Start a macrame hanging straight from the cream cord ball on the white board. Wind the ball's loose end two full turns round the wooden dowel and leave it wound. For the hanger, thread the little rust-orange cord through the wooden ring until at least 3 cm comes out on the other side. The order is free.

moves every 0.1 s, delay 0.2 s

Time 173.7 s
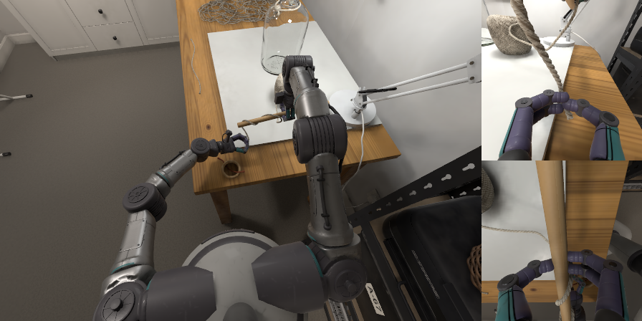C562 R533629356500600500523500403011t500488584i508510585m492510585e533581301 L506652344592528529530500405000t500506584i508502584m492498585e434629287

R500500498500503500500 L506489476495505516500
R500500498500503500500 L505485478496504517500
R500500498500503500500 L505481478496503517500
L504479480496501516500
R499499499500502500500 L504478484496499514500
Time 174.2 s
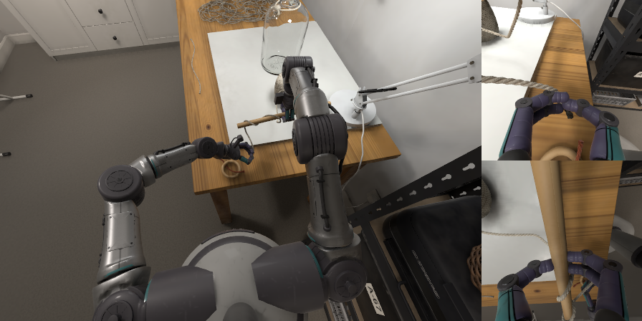C562 R533629356501600500517500401011t500488584i508509585m492510585e533580300 L508645331581556517521500402000t500506584i508502584m492498585e432605290

L504478488497497512500
L503481491498497510500
L501489495
hold
L500499500500500500500
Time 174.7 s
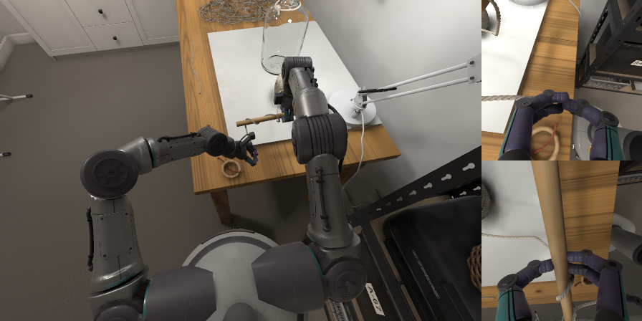C562 R532629355501600500515500401011t500488584i508509585m492510585e532580300 L509636325568571517524500403000t500506584i508502584m492498585e438587287

hold
hold
hold
R500508501501500501500 L500506501
R500518503501500502500 L500514503
R500527504500500502500 L500521504
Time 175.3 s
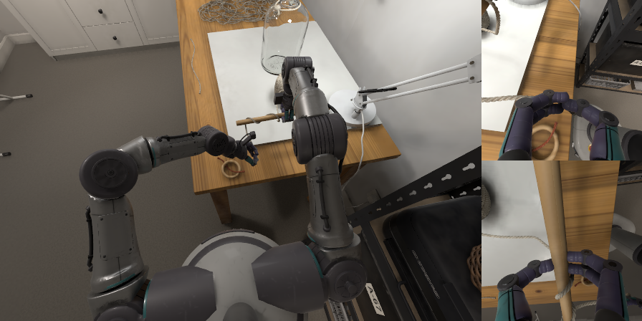C562 R532630356500600500515500401011t500488584i508510585m492510585e532580300 L509636325568572517524500403000t500506584i508502584m492498585e439587287

R499531505500499503500 L500526505
R499533505501499503500 L499527505
R500533506501499503500 L499526505
R499530506501499503500 L499524506
R499527507 L500522507
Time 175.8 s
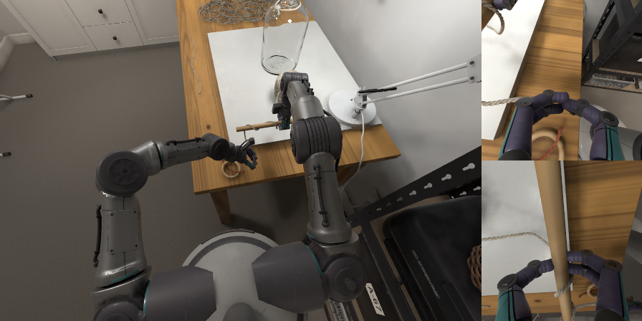C562 R532644358496600501516502401011t500488584i508510585m492510585e533586304 L509647327568572517524500403000t500506584i508502584m492498585e440594289

R499523508500500502500i500490494 L499518508
R499518508500500502500 L499514507
R499513506 L500510505
R499509504501499501500 L500507504
R500504502
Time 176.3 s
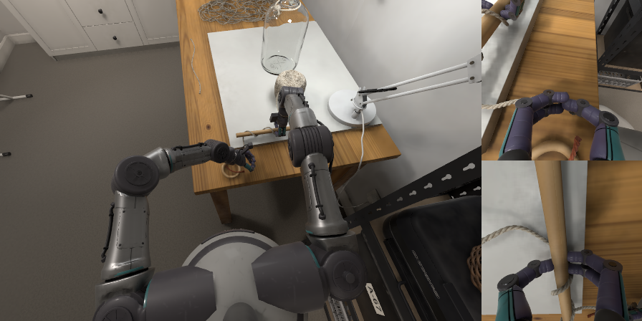C562 R531658362492600502517503402011t500488584i508510585m492510585e535601308 L509659331568572517524500403000t500506584i508502584m492498585e442604292

R500501500500500500500 L500501501
hold
R500499500
hold
hold
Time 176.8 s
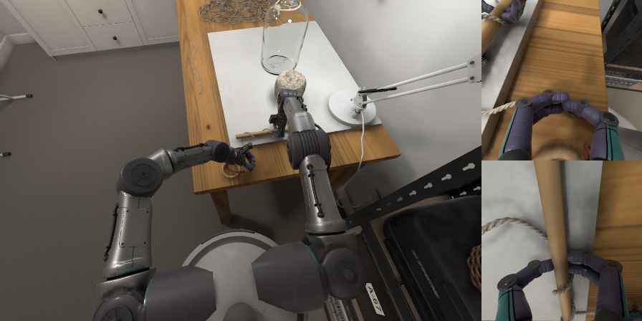C562 R531660363491600502518504402011t500488584i508510585m492510585e536602309 L509661332568572517524500403000t500506584i508502584m492498585e442606292

R500500500i500490495
R500501500t500507496i500495497m500495497 L500500499t500501499i500496500m500498499
Rt500499499i500504499m500503499 L500501499t500507501i500489501m500492500e497505500
Rt500492501i500510500m500509500 Lt500510502i500487501m500487500e498504500
Rt500491501i500510500m500510500 Li500486501
Rt500492501 L500500500t500505500i500491500
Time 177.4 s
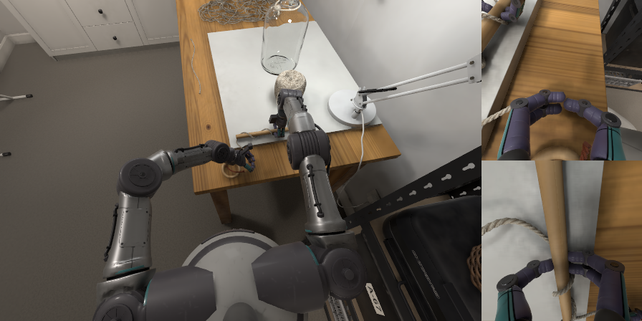C562 R531661363491600502518504402016t500486584i508513585m492513585e536603309 L509661332568572517525500403007t500511584i508493585m492492585e442607292

Rt500497500i500503500m500504500
hold
hold
hold
hold
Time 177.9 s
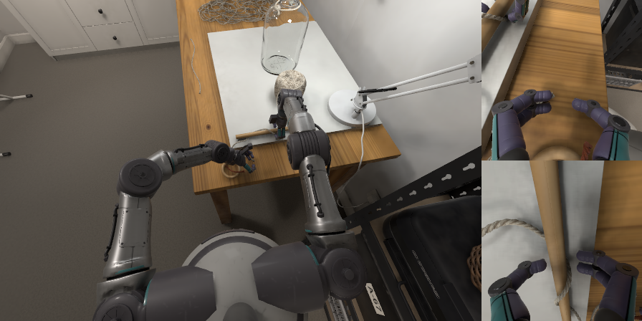C562 R531661363491600502518504402030t500479584i508520585m492520585e536603309 L509661332568572517524500403020t500516584i508485585m492485585e442607292

hold
hold
L499492498500500501500
L497485497499500503500
L494485499498500507500
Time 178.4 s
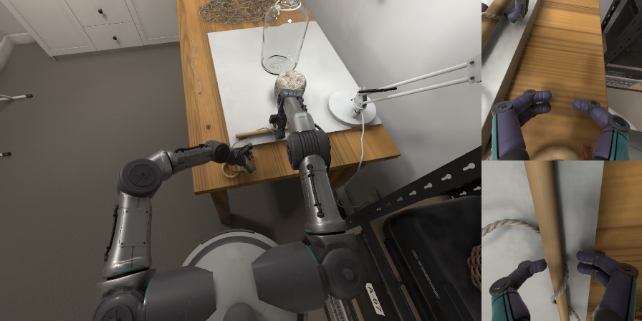C562 R531661363491600502518504402030t500479584i508520585m492520585e536603309 L509660332567572517524500403020t500516584i508485585m492485585e442605292

L492489503497500511500
L491490505497499513500
L491490504497499513500
L492491503497500512500
L493493503497500511500
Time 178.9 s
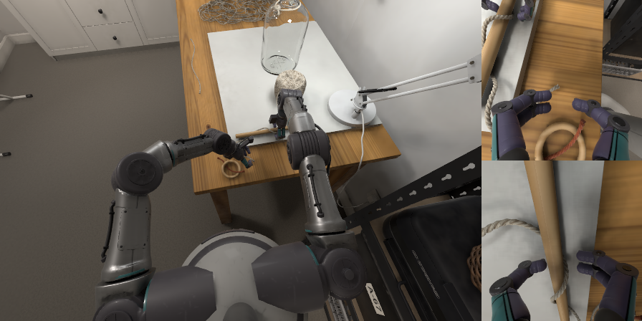C562 R531661363491600502518504402030t500479584i508520585m492520585e536603309 L504654333552584514525500403020t500516584i508485585m492485585e446596291

L494494503497500509500
L496495502498500506500
L498497501499500503500
hold
hold
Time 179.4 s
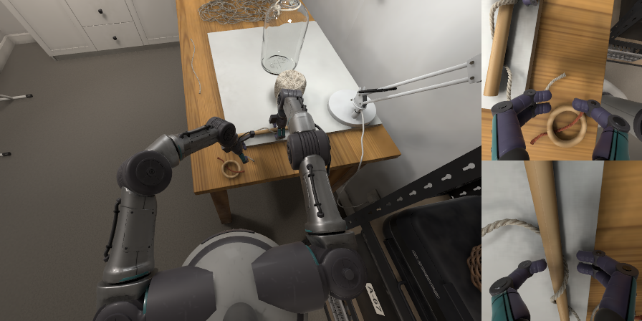C562 R531661363491600502518504402030t500479584i508520585m492520585e536603309 L501651335540591510525500403020t500516584i508485585m492485585e451594290

hold
hold
L500500500
L500501500
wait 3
R502500502t500502500i500499500m500499500 L501503501501504502500t500499500i500501500m500501500
R503499504501500499500t500505499i500497499m500496499 L503506503503508504500t500496498i500502499m500502499
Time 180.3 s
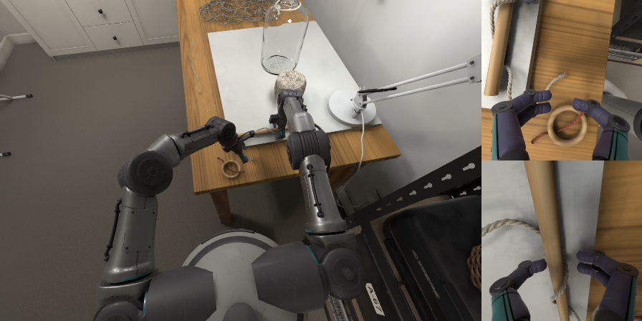C562 R531661363491600502518504402030t500479584i508520585m492520585e536603309 L501651335540591510525500403020t500516584i508485585m492485585e451594290

R504500503502500497500t500501500i500499500m500499500 L504509505504511505500t500498500i500501500m500501500
R503500502502500497500t500503499i500497499m500497499 L504511505504512505500t500499500m500501500
R503500502501500498500t500499500i500500501m500500501 L505512505504514506500t500498499i500502499m500502499
R503500501501499498500m500500501 L505512506505514506500t500496498i500504499m500504499
R502500500502499498500i500501500m500501500 L505510505505512505500t500500501i500501500m500501500
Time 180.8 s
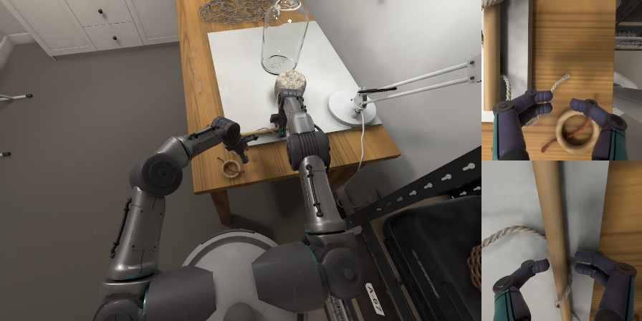C562 R533661365495600504518505402024t500482584i508518584m492518585e536605309 L503656337534594509508507401017t500514584i508486584m492486585e457600291

R501499500502500498500 L504510504504511504500t500500501m500501500
R502499501 L503512504503508504500t500502501i500499501m500499501
R502500501500500499500 L502514502502505503500
R501500500500500499500 L501513501
R500500500501500499500 L500510500500501500500
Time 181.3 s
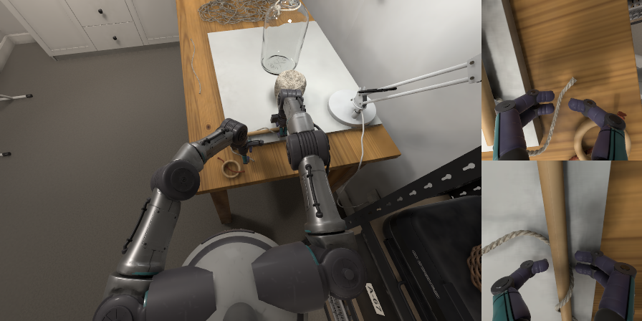C562 R534661365497600507519507402026t500481584i508518585m492518585e535604309 L505662339528596509488513402014t500513584i508487584m492488584e463606291

L500506500
hold
Lt500500501
hold
Rt500502500i500499500m500498500 Lt500499501i500502500m500502500
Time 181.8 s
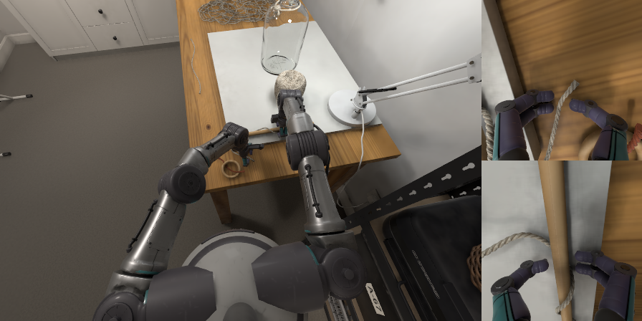C562 R534661366499600507519507402026t500481584i508518584m492519585e535603309 L505666339527596509485513402014t500513583i508487585m492488585e464610291

Rt500505500i500495500m500495500 Lt500496501i500505500m500505500
Rt500505500
Ri500495500m500495500 Lt500497501i500505500m500505500
Rt500502500i500495500m500495500 Lt500497501i500505500m500505500
Rt500502500i500495500m500495500 Li500505500
Rt500502500i500495500m500495500 Lt500497501i500505500m500504501
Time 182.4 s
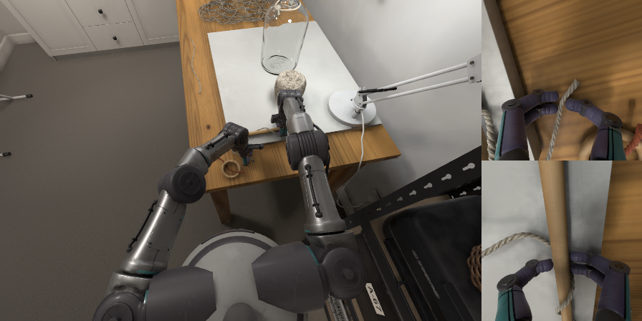C562 R534661365499600507519507402015t500486584i508513585m492513585e535603309 L505666340527596509485514402004t500509583i508493585m492493584e464610291

Rt500499500i500499500m500499500 Lt500497501i500505500m500504501
Rt500502498i500499499m500498499 Lt500496501i500505500m500504501
Rt500504497i500498498m500497498 Lt500496500i500505500m500505501
Li500505499m500505500
Rt500505498i500496499m500496498 L500502499t500500499m500506500
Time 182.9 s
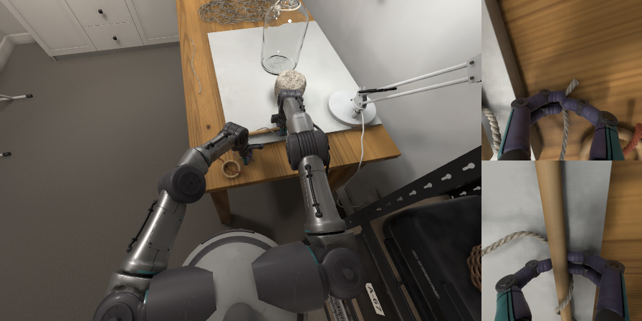C562 R534661365499600507519507402013t500486584i508511585m492510585e535603309 L505666340527596509485514402000t500506585i508498586m492496585e464610291

Ri500496499 Li500502498
Lt500497498i500503498m500502499
Lt500494496i500504496m500503497
Lt500493495i500505496m500504497
Lt500493496
Li500505497
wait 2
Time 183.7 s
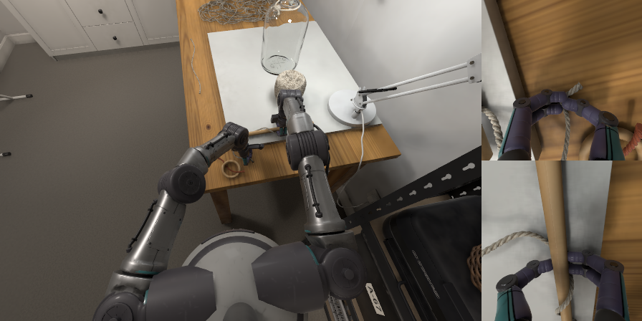C562 R534661365499600507519507402012t500487584i508510585m492510585e535603309 L505666339527596509485514402000t500505584i508501584m492497584e464610291

Lt500496497
hold
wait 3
L499493497499505501500
L497486495499512503500
L493486494499520505500i500502499m500504498
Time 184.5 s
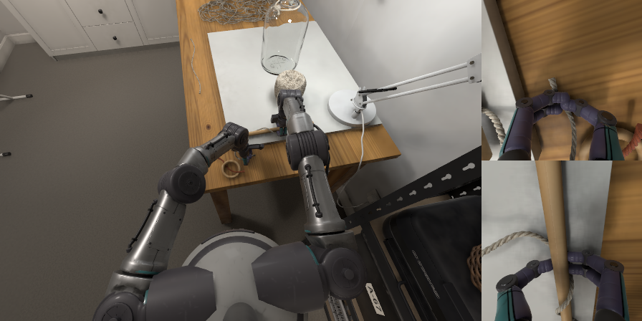C562 R534661365499600507519507402012t500487584i508510585m492510585e535603309 L505666339527596509484513402000t500504584i508502584m492497584e464609291

L490489492499527506500t500498499i500501500m500503499
L488491491500531507500
L487491492500533507500
L485493493501533505500
L483497495502533504500
